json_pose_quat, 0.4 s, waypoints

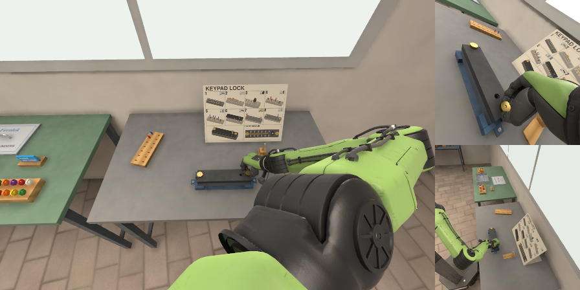R 288 -443 76, 1 0 -100, 99 -15 1, 16, tips 12 30 124, 24 62 125, 7 61 124, -10 40 62. Base. Head -46 52. Camera 102 -55 786, 43 -45 -78, -72 -70 0
{"arm": {"position": [0.288, -0.443, 0.076], "rotation": [0.003, 0.757, 0.653, 0.001], "gripper": 0.016, "thumb": [0.012, 0.030, 0.124], "index": [0.024, 0.062, 0.125], "middle": [0.007, 0.061, 0.124], "ring": [-0.010, 0.040, 0.062]}, "base": [0.000, 0.000, 0.000], "head": [-0.799, 0.900]}

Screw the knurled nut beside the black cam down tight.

{"arm": {"rotation": [0.005, 0.920, 0.392, 0.007], "gripper": 0.001, "thumb": [0.017, 0.038, 0.122], "index": [0.023, 0.058, 0.124], "middle": [0.006, 0.059, 0.124], "ring": [-0.010, 0.041, 0.058]}}
